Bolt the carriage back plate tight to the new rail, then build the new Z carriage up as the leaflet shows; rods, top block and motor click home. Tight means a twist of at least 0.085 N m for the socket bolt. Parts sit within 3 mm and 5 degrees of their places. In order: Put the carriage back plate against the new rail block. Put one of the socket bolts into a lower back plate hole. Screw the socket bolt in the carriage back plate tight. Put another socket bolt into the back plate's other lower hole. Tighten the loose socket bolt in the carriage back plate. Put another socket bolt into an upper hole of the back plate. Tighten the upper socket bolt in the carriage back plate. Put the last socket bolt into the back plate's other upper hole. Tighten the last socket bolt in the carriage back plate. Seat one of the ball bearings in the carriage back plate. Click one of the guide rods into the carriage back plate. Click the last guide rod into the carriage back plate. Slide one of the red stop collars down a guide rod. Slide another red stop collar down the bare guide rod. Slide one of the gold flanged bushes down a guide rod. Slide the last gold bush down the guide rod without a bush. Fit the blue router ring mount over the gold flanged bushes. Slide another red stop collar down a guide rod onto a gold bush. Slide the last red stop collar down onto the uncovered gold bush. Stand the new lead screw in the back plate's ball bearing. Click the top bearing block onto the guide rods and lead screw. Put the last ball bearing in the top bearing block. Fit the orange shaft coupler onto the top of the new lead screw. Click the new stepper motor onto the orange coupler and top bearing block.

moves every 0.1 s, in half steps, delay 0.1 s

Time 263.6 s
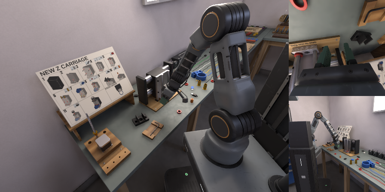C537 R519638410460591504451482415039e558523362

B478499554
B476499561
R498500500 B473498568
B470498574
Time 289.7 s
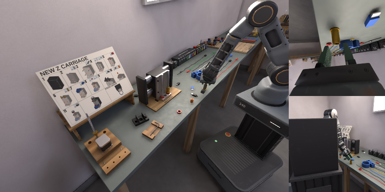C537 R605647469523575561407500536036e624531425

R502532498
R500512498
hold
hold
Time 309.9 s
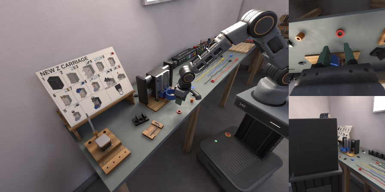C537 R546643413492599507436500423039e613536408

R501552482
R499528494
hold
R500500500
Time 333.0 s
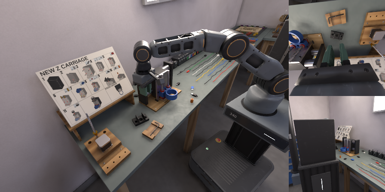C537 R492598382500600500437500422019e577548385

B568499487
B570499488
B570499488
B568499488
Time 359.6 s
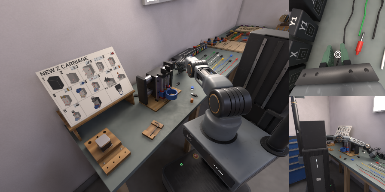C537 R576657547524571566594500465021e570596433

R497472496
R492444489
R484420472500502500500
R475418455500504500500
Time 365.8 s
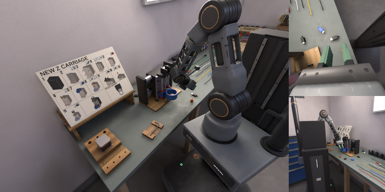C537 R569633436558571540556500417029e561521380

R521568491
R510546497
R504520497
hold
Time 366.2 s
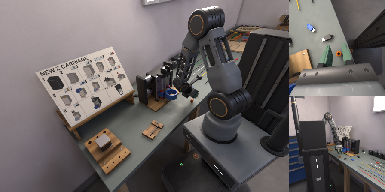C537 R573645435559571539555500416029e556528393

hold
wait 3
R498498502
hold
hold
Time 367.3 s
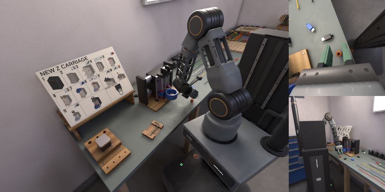C537 R574647435559571539555500416029e555529394

R500528500
R500518500
hold
hold
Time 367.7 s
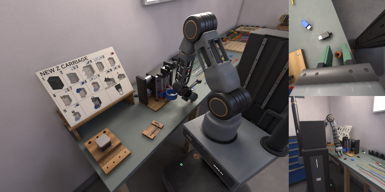C537 R574652435559571539555500416029e553533399

R500500498500500498471
hold
R500500500
hold
hold
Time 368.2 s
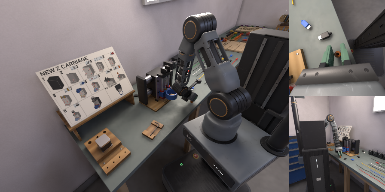C537 R574652435560570539555500416019e552533399

hold
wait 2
R496476501
R490450502500498500500
R478428501500496500500
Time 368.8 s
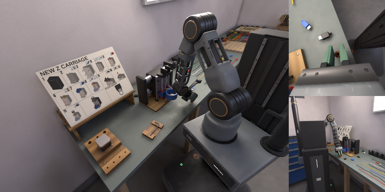C537 R573650435560570539555500416018e553532398

R464416501500494500500
R454408501500494500500
R450406502500494500500
R448408502500492500500
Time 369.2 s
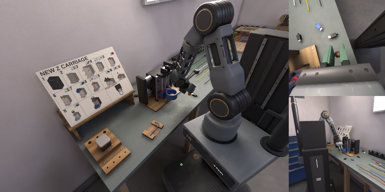C537 R566633435558570541558500419018e559522382

R448408504500492500500
R450408502500492500500
R448408504500492500500
R446410504500492500500
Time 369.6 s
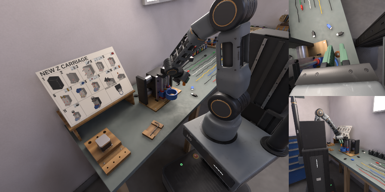C537 R555613436555571544563500422018e565517368

R444412506500492500500
R440418515500492500500
R433424524500492500500
R426442534500492500500
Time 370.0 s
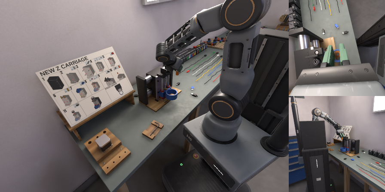C537 R543594437552571548567500426018e569516362

R425462538500492500500
R440490531
R461508522
R483510511
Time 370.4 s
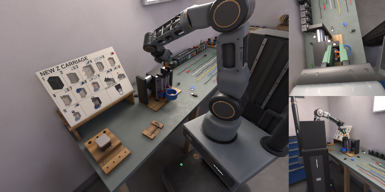C537 R528586444550571549571499429018e562517367

hold
R500500500
hold
R500502502
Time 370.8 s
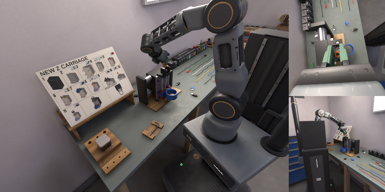C537 R526587446550571550571500429018e560518369

R510504511
R517510518
R514522514
R507532507
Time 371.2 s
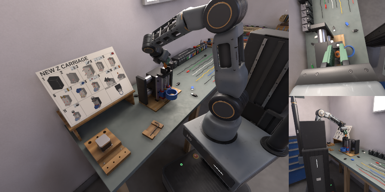C537 R529590448550571550571500429018e560518370

R502532502
R500524500502498500500
R498514500
R498512500
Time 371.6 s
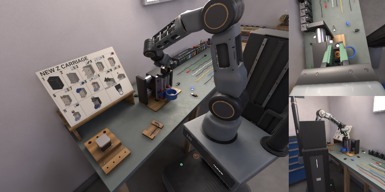C537 R529593449550570551571501430018e559519371

R496514503
hold
hold
R500510502
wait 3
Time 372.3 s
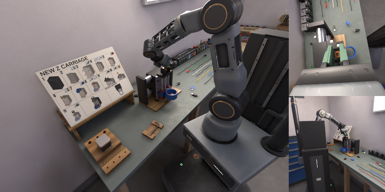C537 R528594449550570551571500430018e558519372

R500512500
R500516500
R500520500
R500524500
R502524500
R498500502500500500500
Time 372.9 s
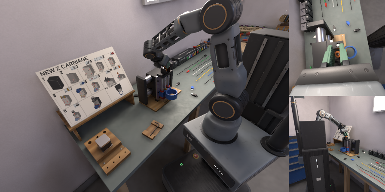C537 R528595449550570551571501430018e558519372

R498500502498500500500
hold
hold
hold
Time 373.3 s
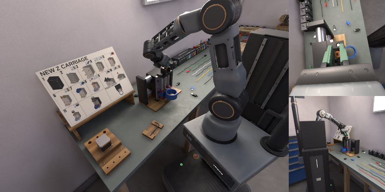C537 R528595449549570551571501430018e558519372

hold
R502500500498500500500
R502498500
hold
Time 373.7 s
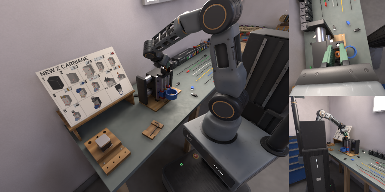C537 R529595449549571551572500430018e558519372

hold
R498500500
hold
hold
hold
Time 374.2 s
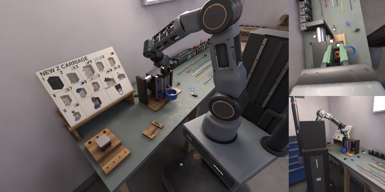C537 R528595449549571550571500430018e558519372

hold
R502504500
R502506500
R502510500
R502514500
R500500500
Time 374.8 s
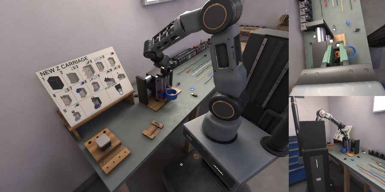C537 R529595449549571551571501430018e558519372

hold
hold
hold
hold
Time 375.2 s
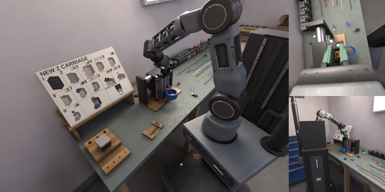C537 R529595449549571550571500430018e558519372

hold
R500498500
hold
R500498498
hold
R500500498
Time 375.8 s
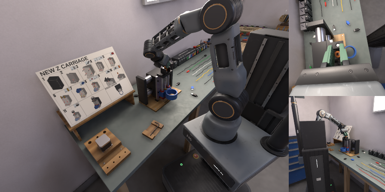C537 R529595449549571550571500430018e558519372

R500500498
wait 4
R500504502
R502506502
R502510502
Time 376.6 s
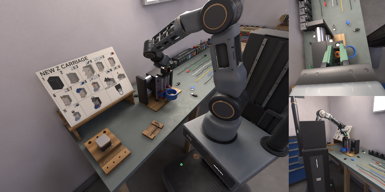C537 R529595449549571551571500430018e558519372

R502514500
R500500500
hold
hold
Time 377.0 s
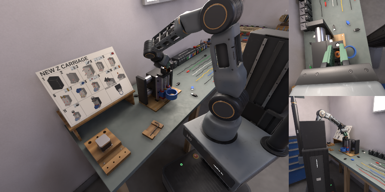C537 R528595449549571551572500430018e558519372

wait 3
R500498500
R500498502
hold
R502498502
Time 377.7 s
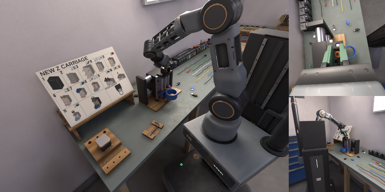C537 R529595449549571550571500430018e558519372

R502498502
hold
hold
hold
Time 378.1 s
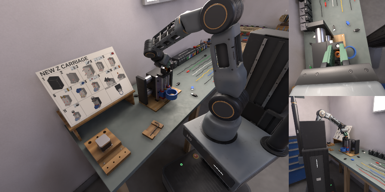C537 R529594449549571550571500430018e558519372

hold
hold
R500502500
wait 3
R500500498
hold
R500504498
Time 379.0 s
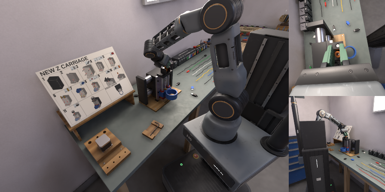C537 R529595449549571550571500430018e558519372

R500506500
R498510500
R500514500
R500500500
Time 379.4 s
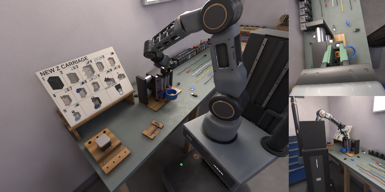C537 R529595449549571551571501430018e558519372

hold
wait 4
R500498500
hold
R500498498
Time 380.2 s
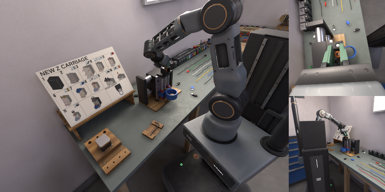C537 R529595449549571550571500430018e558519372

R502498498
hold
R502500500
hold
